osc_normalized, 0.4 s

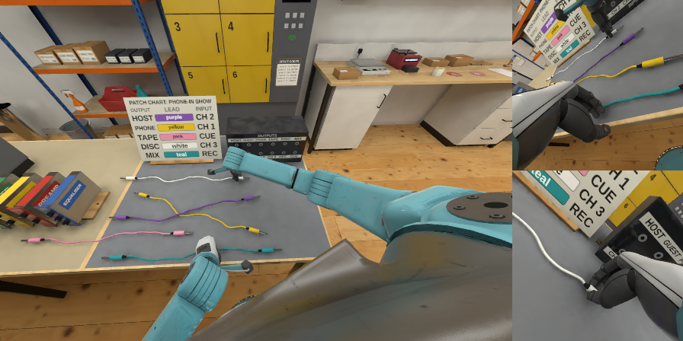R 565 -186 876, -4 2 -100, 89 -45 -4, 7, tips 15 36 124, 24 59 125, 6 58 125. L 295 7 883, -6 0 -100, -100 0 6, 24, tips 15 -28 124, 24 -67 126, 7 -66 125. Base. Head -28 48. Camera 110 -37 1450, 59 -31 -75, -47 -88 0

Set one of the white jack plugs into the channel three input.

[-0.038, -0.009, 0.231, -0.004, -0.007, 0.242, 1.00, 0.000, 0.000, 0.000, 0.000, 0.000, 0.000, 0.000, 0.000, 0.000, 0.000, 0.000, 0.000, 0.000, 0.000, 0.000, 0.50, 0.000, 0.000, 0.000, 0.000, 0.000, 0.000, 0.000, 0.000, 0.000, 0.000, 0.000, 0.000, 0.000, 0.000]
